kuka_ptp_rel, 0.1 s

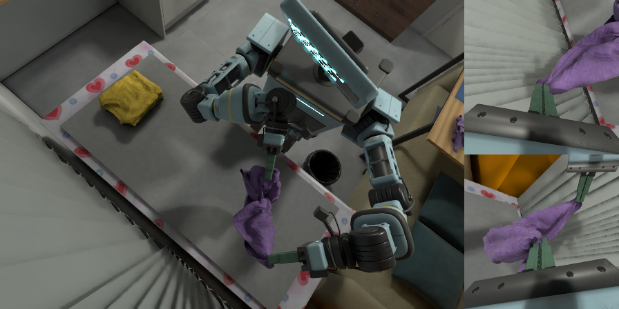R joints 102 13 -47 119 43 -101 -17, 477 12 409, 79 42 -44, 53 -12 84, 3. L joints 125 23 -62 58 94 -74 -101, 668 114 478, 55 -59 -59, -37 46 -81, 2. Torso joints 471. Base. Camera 718 -85 1086, -32 -3 -95, -54 83 16

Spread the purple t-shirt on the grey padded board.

R: PTP_REL {A1 1.57, A2 0.19, A3 0.07, A4 -1.61, A5 2.82, A6 -0.13, A7 1.97}
R: GRIP(5.1)
L: PTP_REL {A1 -0.35, A2 0.77, A3 -1.37, A4 1.17, A5 0.51, A6 1.31, A7 1.45}
L: GRIP(0.0)
